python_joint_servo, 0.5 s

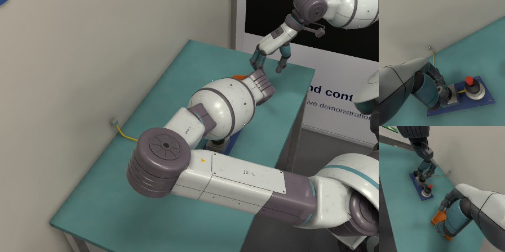R joints 129 56 -73 122 97 -69 8, 629 -102 164, 0 0 -100, 50 86 0, 36, tips 21 30 153, 30 86 154, 5 86 154. L joints -19 134 63 136 74 -92 122, 602 173 83, -1 0 -100, -81 -59 0, 30, tips 22 -32 153, 31 -82 154, 6 -83 155. Torso joints 280. Camera -91 823 1133, 54 -42 -73, -65 -75 -5
right.servo_j([2.247, 0.980, -1.272, 2.122, 1.690, -1.203, 0.135])
right.gripper.move(0.036)
right.move_thumb(0.021, 0.030, 0.153)
right.move_index(0.030, 0.086, 0.154)
right.move_middle(0.005, 0.086, 0.154)
left.servo_j([-0.339, 2.331, 1.095, 2.368, 1.293, -1.611, 2.121])
left.gripper.move(0.030)
left.move_thumb(0.022, -0.032, 0.153)
left.move_index(0.031, -0.082, 0.154)
left.move_middle(0.006, -0.083, 0.155)
torso.move(0.280)

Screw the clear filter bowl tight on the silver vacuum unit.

right.servo_j([2.248, 0.978, -1.273, 2.122, 1.690, -1.204, 0.135])
right.move_index(0.030, 0.085, 0.154)
left.servo_j([-0.301, 2.036, 1.043, 2.394, 1.229, -1.047, 1.100])
left.gripper.move(0.015)
left.move_thumb(0.024, -0.060, 0.144)
left.move_index(0.029, -0.064, 0.148)
left.move_middle(0.006, -0.074, 0.151)
